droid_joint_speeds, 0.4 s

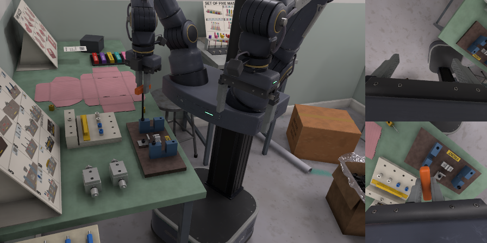R joints -4 26 27 115 -35 58 -137, 372 -86 190, 0 0 -100, -15 99 0, 17. L joints 4 12 -1 93 -21 74 0, 433 318 287, 0 0 -100, 0 -100 0, 110. Torso joints 538. Base. Camera 995 594 633, -67 -53 -52, -66 75 7

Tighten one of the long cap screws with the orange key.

[0.01, 0.04, -0.01, 0.01, -0.03, -0.03, -0.05, 1.00, 0.00, 0.00, 0.00, 0.00, 0.00, 0.00, 0.00, 0.00, 0.000, 0.000, 0.000, 0.000]
